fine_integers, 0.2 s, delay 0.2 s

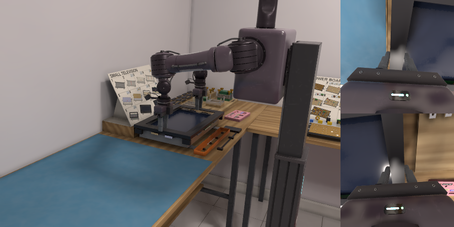R 500 -459 67, 0 0 -100, 0 -100 0, 40. L 500 -12 67, 0 -1 -100, 0 -100 1, 40. Base. Camera -223 1308 604, 44 -85 -29, -88 -47 3
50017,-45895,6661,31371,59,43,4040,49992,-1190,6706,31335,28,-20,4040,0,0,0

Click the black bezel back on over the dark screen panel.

50121,-46134,6466,31471,-72,-23,3061,50062,-1102,6614,31295,16,-15,3060,11,-8,-3
